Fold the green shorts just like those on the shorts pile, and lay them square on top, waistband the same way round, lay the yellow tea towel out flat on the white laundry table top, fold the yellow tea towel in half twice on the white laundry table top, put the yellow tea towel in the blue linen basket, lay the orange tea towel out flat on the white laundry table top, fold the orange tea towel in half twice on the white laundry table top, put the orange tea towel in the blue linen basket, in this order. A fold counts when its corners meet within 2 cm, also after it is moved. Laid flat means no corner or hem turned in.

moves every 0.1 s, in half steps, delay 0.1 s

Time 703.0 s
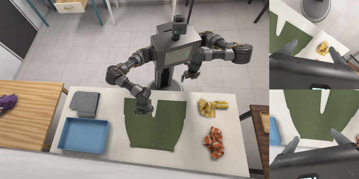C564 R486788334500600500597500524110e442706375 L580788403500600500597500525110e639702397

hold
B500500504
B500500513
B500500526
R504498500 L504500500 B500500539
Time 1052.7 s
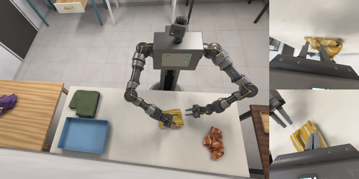C564 R548843324555583493471511405002e461761361 L578857352428569508482494402035e673770366

L485500491497498468506
L483500492497498466500
L483502492496500464500
L483502492496500464500
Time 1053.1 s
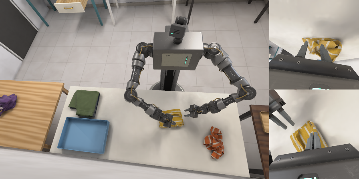C564 R548843324555583493471511405002e461761361 L575857351445583506482495402041e663765357

L483504494496500464505
L481504494496498464500
L479504494496498464500
L480508496497500466500
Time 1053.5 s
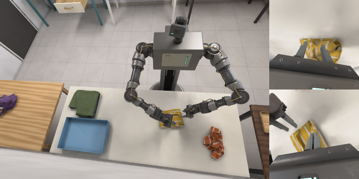C564 R548843324555583493471511405002e461761361 L571858349468595503482497402046e645761348

L478516496497500466500e385486471
L478526496496500464500
L478530498497500466500
L486532501498500476500
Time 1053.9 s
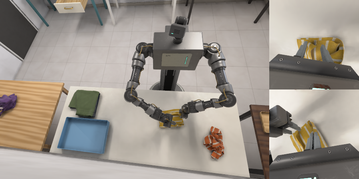C564 R548843324555583493471511405002e461761361 L567862348492600501481499402046e621760344

L492528501
L500518500498500496500
hold
L500500502500500500500
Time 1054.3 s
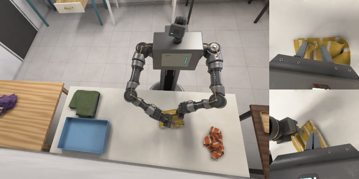C564 R548843324555583493471511405002e461761361 L565867348500600500481500402046e615762345

hold
L500500500
hold
L502502500
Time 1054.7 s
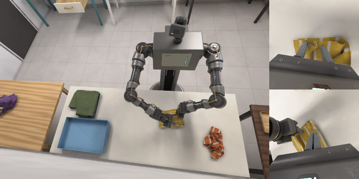C564 R548843324556583493471511405002e461761361 L565867348500600500481500402046e615762345

hold
L500502500
L500504500
L500502502500500500507
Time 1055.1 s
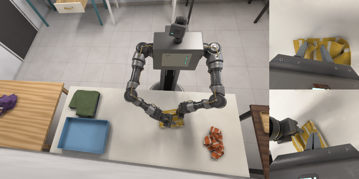C564 R548843324555583493471511405002e461761361 L565867348500600500481500402046e615763345

L500502504
L501502506500500500514
L501502508
L503502508500500500507
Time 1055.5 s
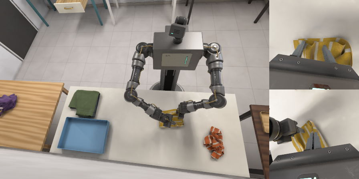C564 R548843324555583493471511405002e461761361 L565867349500600500481500402060e615763345

L503502510
L503502508500500500507
L501502508
L501502508500500500507
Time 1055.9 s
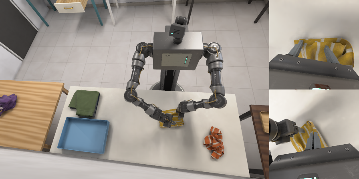C564 R548843324555583493471511405002e461761361 L566867350500600500481500402074e616763345

L501502510
L503502510
hold
hold
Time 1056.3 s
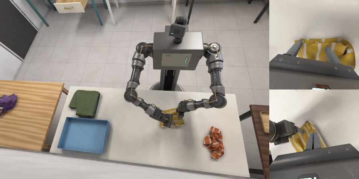C564 R548843324556583493471511405002e461761361 L566867352500600500481500402080e616763345

hold
hold
L502484500500500504500
L504468500503500510500
L514460501504500520500
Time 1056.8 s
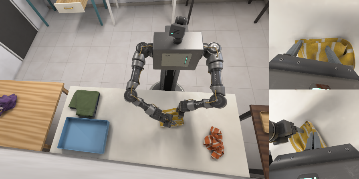C564 R548843324556583493471511405002e461761361 L566865352498600500481500402081e620761344

L529462505505500528500
L549468509503498534500
L563476512503496534500
L574482513505496534500
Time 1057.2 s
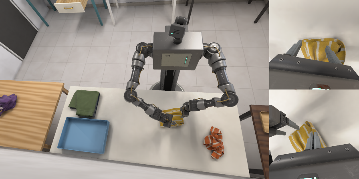C564 R548843324556583493471511405002e461761361 L573858353479598503482499402081e646760349

L576488515505498534500e650502570
L576494513505498532500
L573498511505496530500
L575500509507496529500
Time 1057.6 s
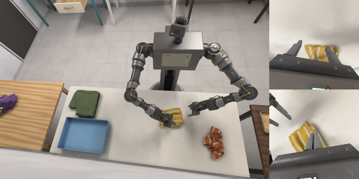C564 R548843324555583493471511405002e461761361 L589855356457590506485499401081e675761364

L575500507505496528500
L563500506504496524500
L545500506504498516500
L522500502503500508500
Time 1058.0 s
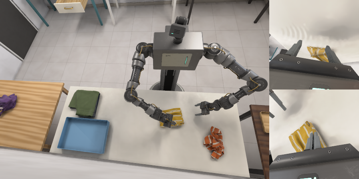C564 R548843324555583493471511405002e461761361 L604855357441580507488500401081e689761378

L506500499
hold
hold
L484500500499496494503
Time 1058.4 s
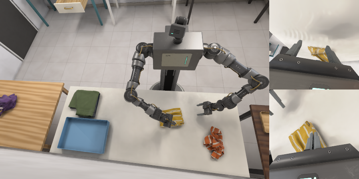C564 R548843324556583493471511405002e461761361 L605855357439579508487501401081e689761379

L468500497501494486510
L447500495502490476500e450498445
L433502493501488470506e426496425
L429502493501486466500e405496415
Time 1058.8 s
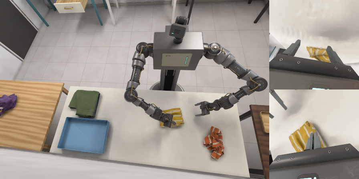C564 R548843324555583493471511405002e461761361 L598855357449586505493502400096e680761369

L433502495503486466505e389494415
L437504494503486466500
L439506492503486466500
L439512492501484466500
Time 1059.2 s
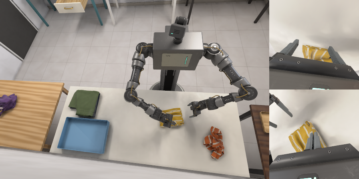C564 R548843324555583493471511405002e461761361 L584856355471596503504504400102e655760352

L437518492499482468500
L447528493499482468500
L463534496499482470500
L480536500500488480500
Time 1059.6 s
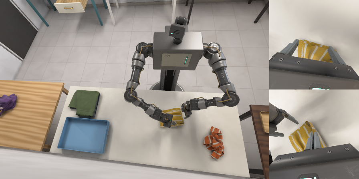C564 R548843324556583493471511405002e461761361 L572861354494600500517501402102e626762345

L494536501
L502522500
hold
L500500500
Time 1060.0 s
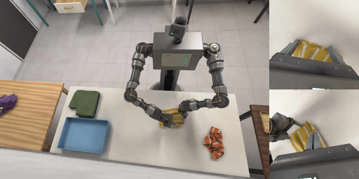C564 R548843324555583493471511405002e461761361 L570867354500600500521500402102e622766346

hold
hold
L500502500
hold
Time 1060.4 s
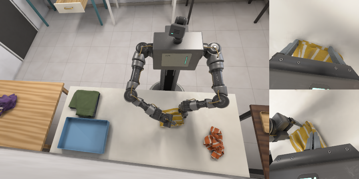C564 R548843324556583493471511405002e461761361 L570867354500600500521500402102e622766346

L500502500
L500502500
hold
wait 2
L500504500498500500494
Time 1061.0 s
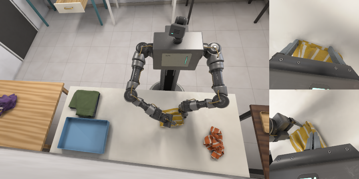C564 R548843324555583493471511405002e461761361 L570867354500600500521500402102e622766346

L502504498
L501502494500500500490
L503502492
L503502492500500500497
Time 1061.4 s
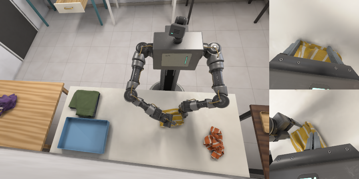C564 R548843324555583493471511405002e461761361 L570867353499600500521500402092e622766346

hold
hold
hold
hold
L500484500500504502504
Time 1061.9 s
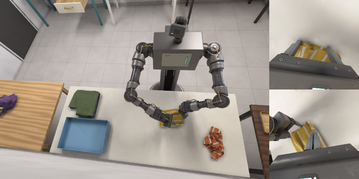C564 R548843324555583493471511405002e461761361 L571867352499600500521500402089e623766346

L502468502501508508500
L509462505500512516500
L519468510500512524500
L529472511501512530500
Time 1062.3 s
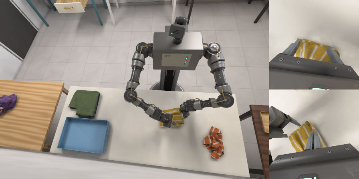C564 R548843324556583493471511405002e461761361 L572861353489599500513502401093e634762346

L537478510501512532500
L543486510501512532500
L549490511501512532495
L552494513501512534500
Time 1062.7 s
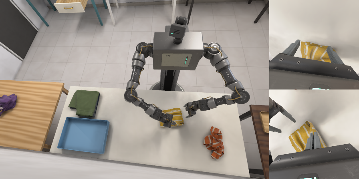C564 R548843324555583493471511405002e461761361 L581857355467594503504505400089e659763355

L553496511499512534494e607504570
L555500511497512532500
L557500510497512530497
L549500509498510524500
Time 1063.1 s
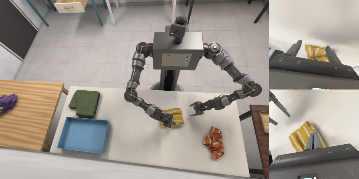C564 R548843324555583493471511405002e461761361 L593857358446584506494503400080e680764370

L537500506498506518500
L519500504
L506500501
L500500500500500500500
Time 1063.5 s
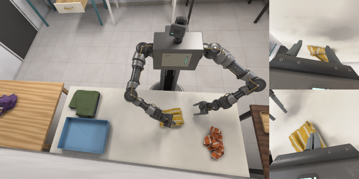C564 R548843324555583493471511405002e461761361 L598857358439579507491502400080e686764376

hold
R500496500 L500500500500500502497
R498482504 L502494496501502506500
R497464508498498500500 L503486492501502510492
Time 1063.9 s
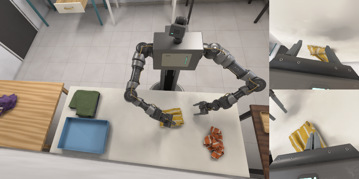C564 R548842324555583493471511405002e461761361 L598856358438578507490502400077e686764376

R495440515498494498500 L505476485499502514500
R494424521498494498500 L506470481500502520495
R490416521496494498500 L506468479500502522500
R490414521496494500500 L504470481502502522494
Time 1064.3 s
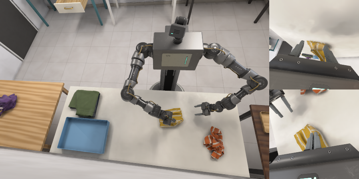C564 R546827328556582493475509404002e455752362 L599851354428569509489501401067e689763379

R490414521498492500500 L502472482502502522500
R488416521498492498500 L500474482502502524500
R488418519496494498500 L498476482500500522500
R486416521 L496478480502500518496
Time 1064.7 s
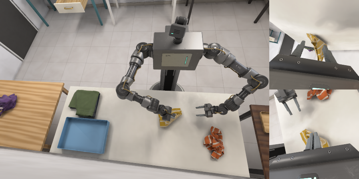C564 R544809332557582493479506402002e449741363 L600845350418557510488500401061e690764381

R486416521498496500500 L494476480502500516500
R484416522498496500500 L492476483502500516500
R482416520498496500500e480438518 L490478483502500516500
R482416522498496500500 L488480483501500514497
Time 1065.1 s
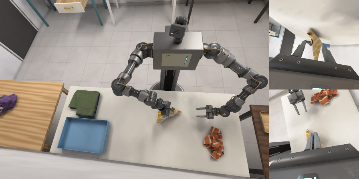C564 R541792337557582493482504402002e444729367 L598840346412547511487500401057e690765381

R480418522498496500500 L488480483501500514500
R480418522498494500500 L486480483502500516500
R478416520 L484482483502500516500
R478418520498496502500 L482484484502500516497
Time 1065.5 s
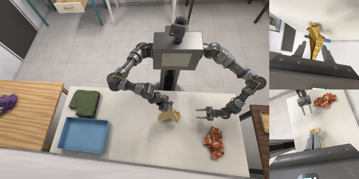C564 R536774341557582493485502401002e439718372 L595836343408537512487500401054e688767380

R476418520498496500500 L480484484501500514500
R476420522498496500500 L480484484501500514500
R480436518498496500500 L483488488503498512500
R485454514 L487492491501498510500
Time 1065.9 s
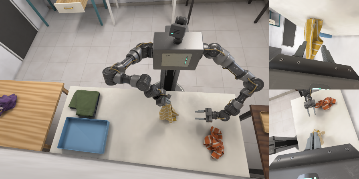C564 R532758345557582493487500401002e436709378 L591833340405528512487500401051e685771378

R493476507
hold
hold
hold
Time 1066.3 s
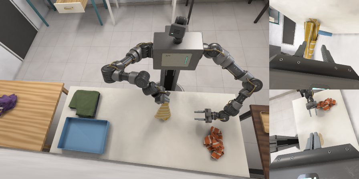C564 R531755346557582493488501401002e435707379 L591833339404525512488500401051e685772378

R500500500 L498498500 B499500500
B491500500
B476500500
R501496508 B461500500
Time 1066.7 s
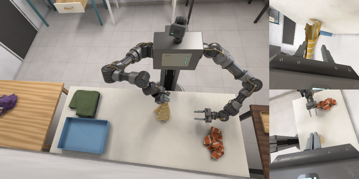C564 R531756349557582494488501401002e435707383 L591834342404525512488500401051e685772383

B451500500
B449500501
L501496508 B454500501
B465500500
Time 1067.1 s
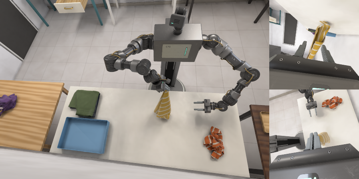C564 R534754374557582493488500401002e438707404 L593832366404526511488499401051e688772404

B482500500
hold
L499504492502502500500
hold
